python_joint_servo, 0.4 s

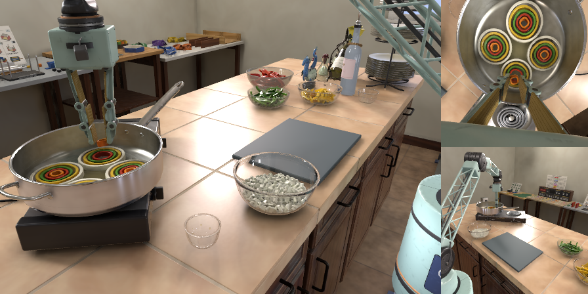R joints 56 44 62 -1 74 83, 555 -788 167, -1 0 -100, 65 -76 -1, 28. Torso joints 54. Base. Camera 1004 -106 493, -73 -53 -43, -59 81 0
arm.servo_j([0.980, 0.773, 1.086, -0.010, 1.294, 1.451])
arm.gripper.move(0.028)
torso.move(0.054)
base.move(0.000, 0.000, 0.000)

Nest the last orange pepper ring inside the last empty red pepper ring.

arm.servo_j([0.979, 0.775, 1.113, -0.003, 1.248, 1.449])
arm.gripper.move(0.023)
